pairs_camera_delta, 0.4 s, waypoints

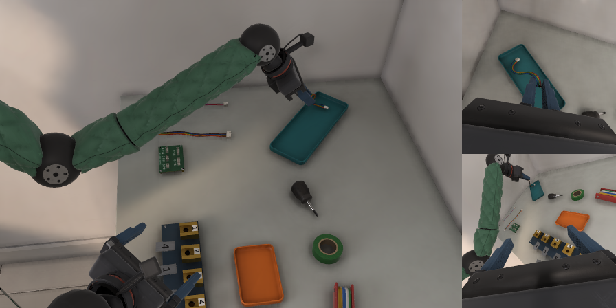R -107 164 805, 41 -25 88, 75 64 -17, 110. L 185 -137 1195, 59 46 66, 16 74 -66, 14. Camera 1715, 1 -67 -74

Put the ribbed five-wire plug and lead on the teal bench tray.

R: position x=+0 y=+0 z=+0 | L: position x=-22 y=+59 z=+13 rotation rx=+0.0 ry=+0.0 rz=+0.1 grip=-14
